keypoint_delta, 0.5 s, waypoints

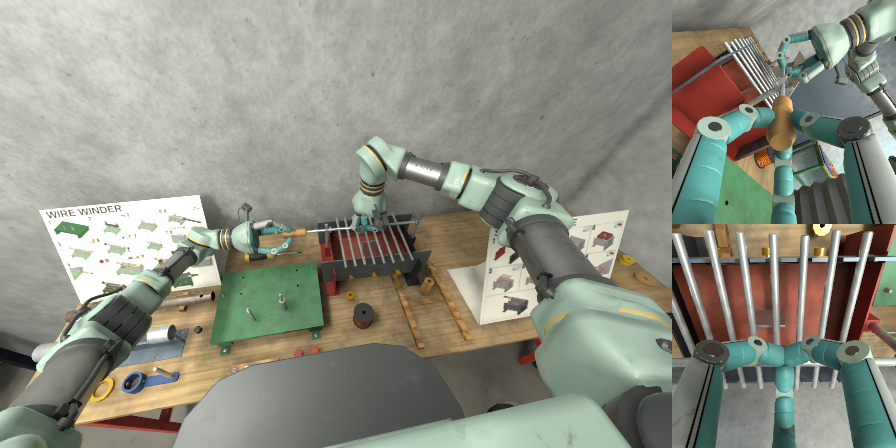R 90 512 471, 0 100 0, -92 0 39, 1, tips 0 -6 131, 5 3 132, -12 7 131. L -138 503 445, 99 1 13, 1 -100 1, 17, tips 0 14 145, 15 -9 145, -15 -9 145. Base. Camera 1522, 0 72 69, 100 0 0

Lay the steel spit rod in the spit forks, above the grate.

R500499500515501493484501506t500519483i475485470m525485475 L505500501500486501500513501t500473483i458521459m541521460 B500500500
